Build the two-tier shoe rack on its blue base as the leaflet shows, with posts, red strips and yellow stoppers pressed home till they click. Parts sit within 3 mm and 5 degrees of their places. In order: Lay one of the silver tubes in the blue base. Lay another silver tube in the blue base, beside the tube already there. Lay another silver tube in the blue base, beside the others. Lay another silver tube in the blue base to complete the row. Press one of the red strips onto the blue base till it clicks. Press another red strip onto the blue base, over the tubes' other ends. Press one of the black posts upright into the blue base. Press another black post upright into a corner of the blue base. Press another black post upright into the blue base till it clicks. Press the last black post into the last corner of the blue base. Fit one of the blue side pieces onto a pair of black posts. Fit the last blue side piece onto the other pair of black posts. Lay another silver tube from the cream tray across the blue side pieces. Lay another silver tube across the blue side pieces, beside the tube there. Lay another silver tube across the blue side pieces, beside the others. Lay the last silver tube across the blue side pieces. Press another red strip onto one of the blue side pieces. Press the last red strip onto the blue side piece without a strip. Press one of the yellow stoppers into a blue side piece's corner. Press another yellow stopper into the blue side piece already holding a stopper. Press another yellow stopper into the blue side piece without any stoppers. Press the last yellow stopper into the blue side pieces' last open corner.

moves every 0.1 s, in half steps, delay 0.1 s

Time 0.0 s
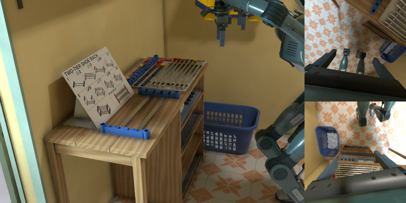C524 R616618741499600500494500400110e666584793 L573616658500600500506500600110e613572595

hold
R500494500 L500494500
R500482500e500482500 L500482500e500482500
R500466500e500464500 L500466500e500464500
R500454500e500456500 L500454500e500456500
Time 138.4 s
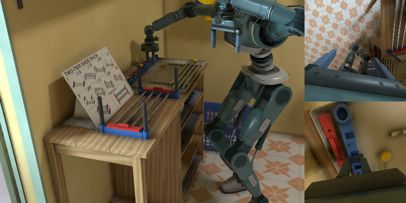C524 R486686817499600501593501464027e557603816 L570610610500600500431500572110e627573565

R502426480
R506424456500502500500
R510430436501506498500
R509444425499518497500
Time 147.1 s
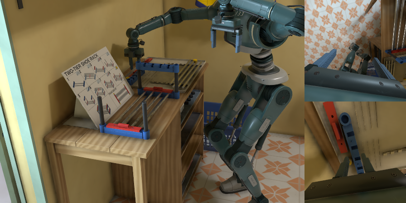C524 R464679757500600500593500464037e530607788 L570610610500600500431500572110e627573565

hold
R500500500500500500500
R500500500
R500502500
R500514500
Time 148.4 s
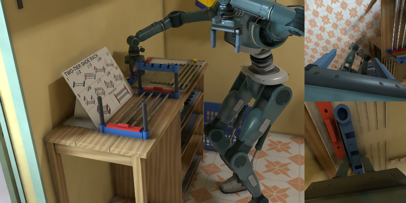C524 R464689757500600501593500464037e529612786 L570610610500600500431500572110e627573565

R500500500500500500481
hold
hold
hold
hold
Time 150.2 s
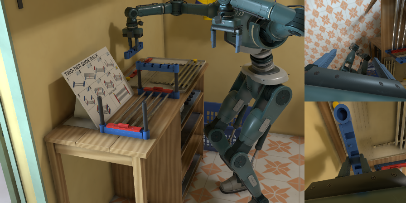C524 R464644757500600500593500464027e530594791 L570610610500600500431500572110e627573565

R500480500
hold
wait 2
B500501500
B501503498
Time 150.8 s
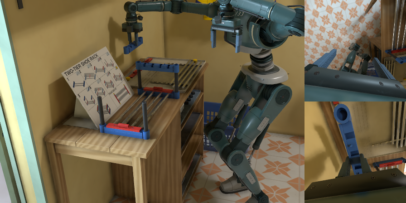C524 R464640757500600500593500464027e530593790 L570610610500600500431500572110e627573565

B503506496
B505510494
B506513492
B507516490
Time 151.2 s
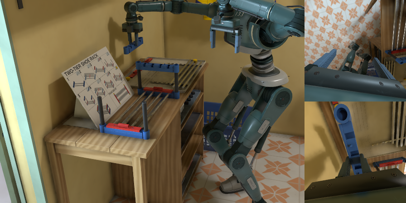C524 R464640756500600500593500463027e531593788 L568610607500600500432500573110e624573560

B508519488
B509522486
B511525485
B512527483
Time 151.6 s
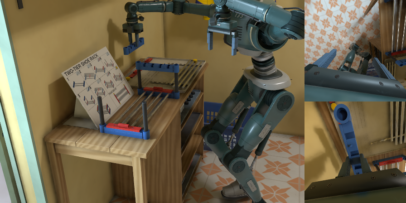C524 R465640752500600500591500459027e534593781 L563610600500600500435500576110e617573550

B513529482
B514531481
B514533479
B515535478
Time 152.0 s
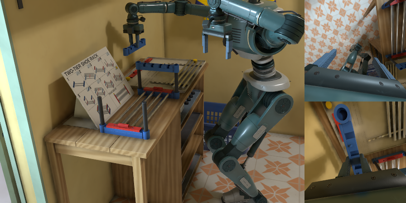C524 R466640747500600500589500454027e537593772 L556610589500600500439500579110e606573536

B516536478
B517536477
B517537476
B516538476
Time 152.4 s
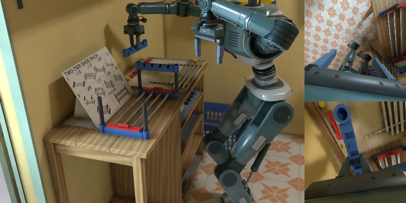C524 R467640740500600500585500448027e539593760 L545610576500600500445500583110e591573520

B517538477
B517537477
B517537476
B516537477
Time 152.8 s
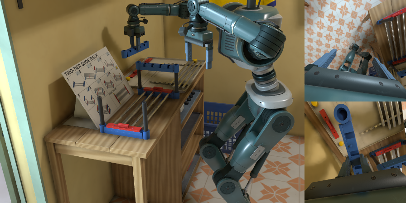C524 R468640733500600500581500442027e541593748 L534610564500600500451500587110e575573505

B516536478
B515534479
B514533479
B513531480
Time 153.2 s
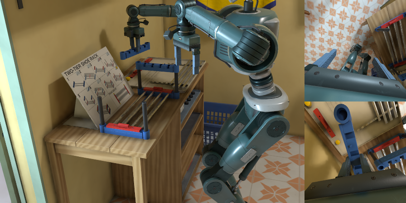C524 R468640727500600501577500436027e542593737 L522610554500600500457500590110e560573492

B513529482
B512526484
B511524485
B509522486
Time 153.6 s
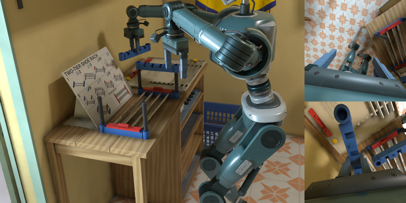C524 R468640722500600501573500432027e542593728 L512610546500600500462500593110e547573482

B508519488
B507515490
B506512492
B504510494
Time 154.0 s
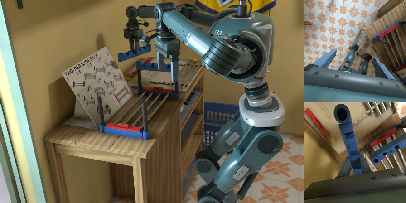C524 R468640719500600501571500430027e542593723 L506610541500600500466500594110e539573477

B502507497
B501503499
hold
hold
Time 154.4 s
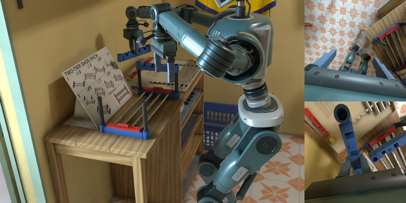C524 R468640717500600501570500429027e542593721 L504610540500600500466500594110e538573476

hold
hold
R500490479
R500484454500498500500
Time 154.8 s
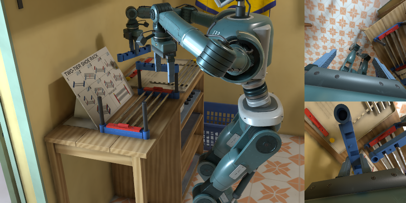C524 R468640717500600500570500429027e542593721 L504610540500600500466500594110e538573476

R498484434500490500500
R498490426500480500500
R499494430500472500500
R499496435500466500500
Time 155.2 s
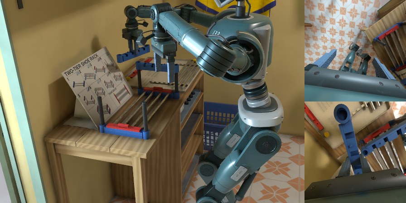C524 R467637703500600501578501437027e539592719 L504610540500600500466500594110e538573476

R499498437498464499500
R499498437498464499500e483492486
R499498437500464500500
R498498434500464500500
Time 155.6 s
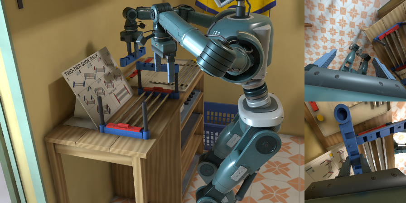C524 R467637689500600500592501460027e535591716 L504610540500600500466500594110e538573476

R499500437500464500500
R498500439500464500500
R499500437500462500500
R499500437500464500500
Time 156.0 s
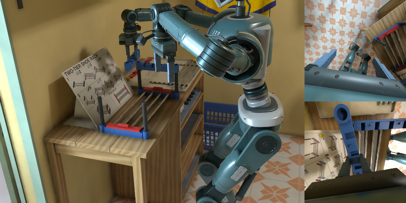C524 R467637674499600501599501488027e530592711 L504610540500600500466500594110e538573476

R499498437500464500500
R499498437500464500500e475492471
R499500437500464500500e474492469
R499500437498464499500e476494469
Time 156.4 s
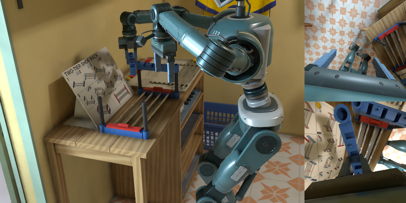C524 R466637660499600501599501516027e524591705 L504610540500600500466500594110e538574476

R499500437498464499500e475500467
R499500437500464500500e475500465
R499500437499464502500
R498500439499464502500
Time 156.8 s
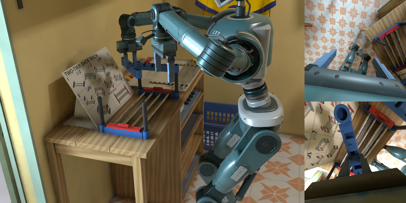C524 R466637646499600501590500543027e519590697 L504610540500600500466500594110e538573476

R499500437500464500500
R497500436500464500500
R497500436500464500500
R499500437500464500500
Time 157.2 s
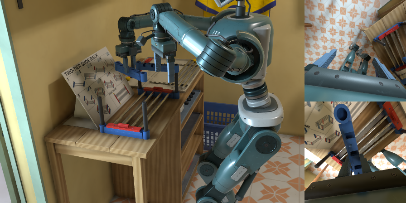C524 R466637632499600500575501566027e514591687 L504610540500600500466500594110e538573476

R499502437500462500500
R499504437499464502500e482498450
R498506439499464502500e486494452
R499506443500466500500
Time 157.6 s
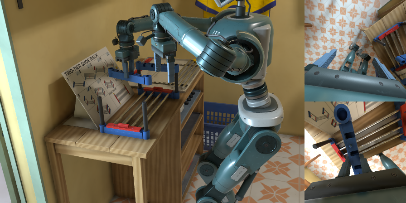C524 R465638618499600500553500585027e510591676 L504610540500600500466500594110e538574476

R499508456500474500500
R500510473500484500500
R502506488498492499500
hold
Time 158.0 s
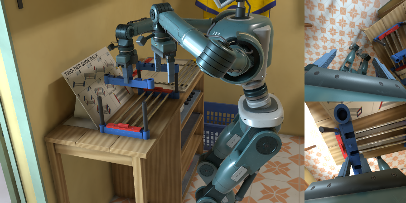C524 R465640609499600500538500593027e509592670 L504610540500600500466500594110e538574476

hold
R500500500
R499500497
R491500482
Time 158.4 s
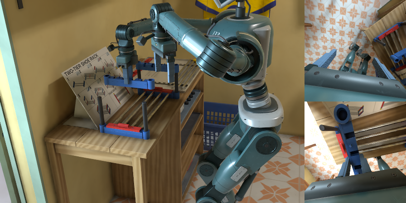C524 R465640608499600500537501593027e509592670 L504610540500600500466500594110e538574476

R484502464
R480502450502498501500
R477504445
R479506445
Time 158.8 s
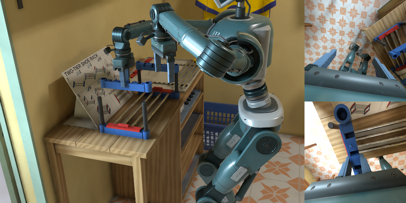C524 R461641599499600500536500593027e507592658 L504610540500600500466500594110e538574476

R481510452
R485514462
R490520472
R495522484
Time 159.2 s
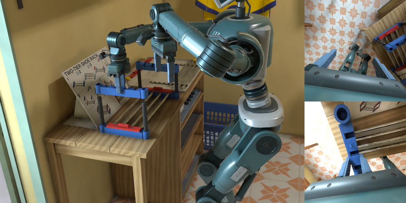C524 R458644590499600501536500593027e508594646 L504610540500600500466500594110e538574476

R497522495
R500520500
R500518500e501504504
R500510500e499498502 Le503492499
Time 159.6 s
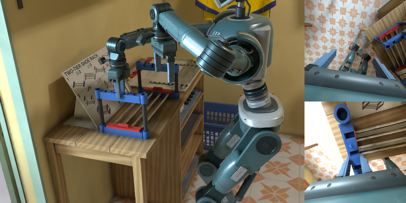C524 R458648590499600501537500593027e508596646 L504610540500600500466500594110e538573476

R500504500
hold
hold
hold
hold
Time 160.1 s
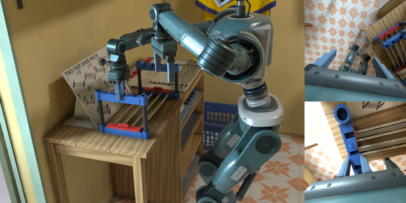C524 R458649590499600500537500593027e508596646 L504610540500600500466500594110e538573476

R500498500
hold
hold
R500498500
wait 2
R500508500
R500516500
R500518500
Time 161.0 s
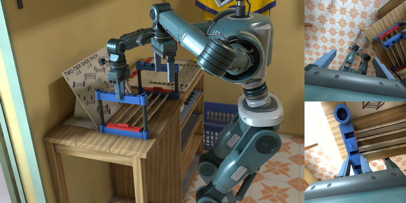C524 R458650590499600500537500593027e508597646 L504610540500600500466500594110e538573476

R500516500
R500510500
hold
hold
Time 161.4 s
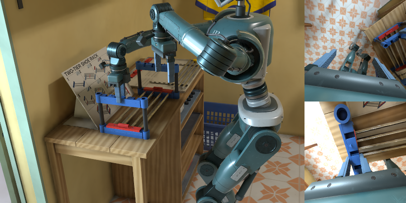C524 R458652590499600500537500593027e508598646 L504610540500600500466500594110e538573476

R500502500500500500510
hold
hold
hold
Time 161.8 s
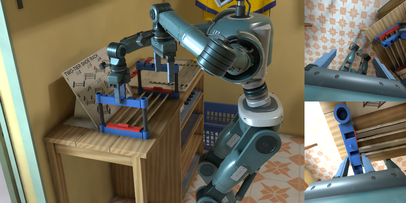C524 R458653590499600500537500593037e508598646 L504610540500600500466500594110e538573476

R500488500
R500470500
R508458515500500500480
R520456544
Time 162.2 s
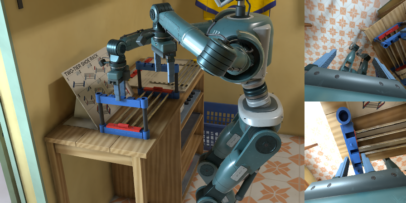C524 R458647591499600500536500593035e508595648 L504610540500600500466500594110e538573476

R528466572500506500500e500476594
R537478589500512500500e505486611
R541488597501518498500e515494614
R540494599501522498500
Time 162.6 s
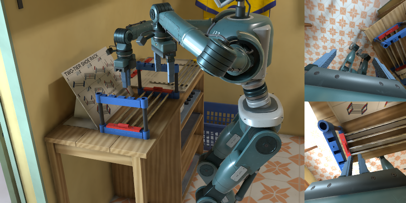C524 R466641609498600500544501590017e509592671 L504610540500600500466500594110e538573476

R542498599501522498500
R542498599498522499500
R542500599498524499500
R540502599501524498500
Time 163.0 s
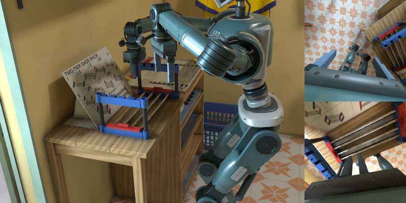C524 R475641631498600500559502581017e517593694 L504610540500600500466500594110e538573476

R541502597501522498500e553498579
R541502597501522498500e563494580
R542500599501522498500
R542500599501522498500
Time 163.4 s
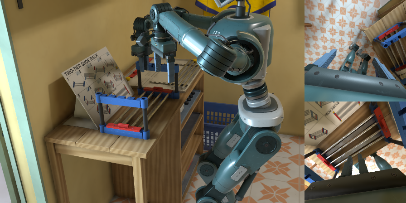C524 R484641653498600500572501570017e530593712 L504610540500600500466500594110e538573476

R541500597501522498500
R541502597501522498500
R541502597500522500500
R541500597500522500500
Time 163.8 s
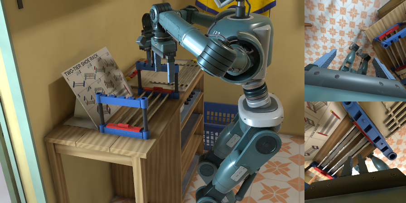C524 R493641674498600500583501556017e549595725 L504610540500600500466500594110e538573476

R541500597501522498500
R539500596501522498500
R539500596500522500500
R540500599502522501500
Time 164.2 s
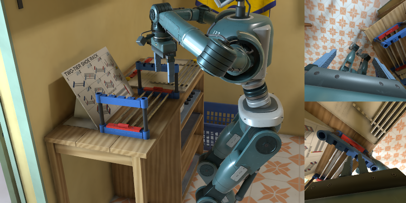C524 R502641696499600500591501541017e568596732 L504610540500600500466500594110e538573476

R540500599503522499500
R541500597501522498500
R541500597500522500500
R541500597500522500500
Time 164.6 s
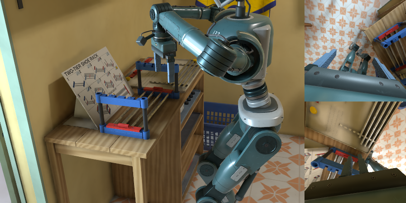C524 R511641718499600500597501525017e584597734 L504610540500600500466500594110e538573476

R541502597500522500500
R541502597500522500500
R539504596502522501500
R539508596502522501500
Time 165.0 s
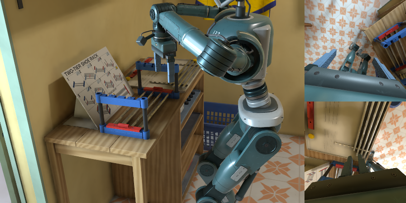C524 R521642740499600500600501508017e595597733 L504610540500600500466500594110e538573476

R539518596501522498500
R538530592501522498500
R536546585500522500500
R532560577502522501500
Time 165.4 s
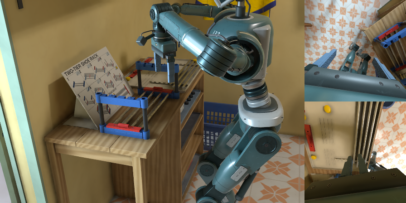C524 R529648760499600500600501491017e599597733 L504610540500600500466500594110e538573476

R526576565502522501500
R520588550500522500500
R515596534500520500500
R508598521502520501500
